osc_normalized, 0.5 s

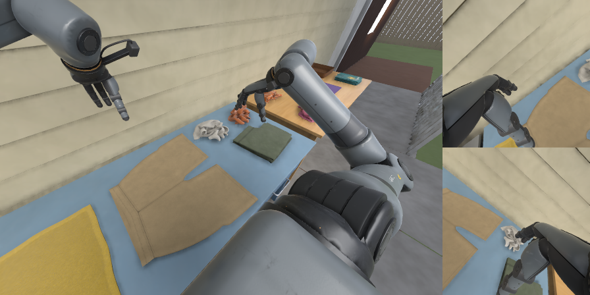R 388 -465 1163, 0 0 -100, 100 0 0, 96, tips 17 -13 122, 29 106 123, 6 107 125, -18 107 121. L 597 -96 1240, 0 0 -100, -100 0 0, 96, tips 17 13 122, 29 -106 123, 6 -107 125, -18 -107 121. Base. Head -43 46. Camera 108 -55 1468, 51 -48 -72, -68 -73 0

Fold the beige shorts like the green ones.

[0.001, 0.000, -0.293, 0.000, 0.000, 0.000, -1.00, 0.000, 0.000, 0.000, 0.000, 0.000, 0.000, 0.000, 0.000, 0.000, 0.000, 0.000, 0.000, 0.003, 0.000, -0.290, 0.000, 0.000, 0.000, -1.00, 0.000, 0.000, 0.000, 0.000, 0.000, 0.000, 0.000, 0.000, 0.000, 0.000, 0.000, 0.000, 0.000, 0.000, 0.000, 0.000, 0.000]
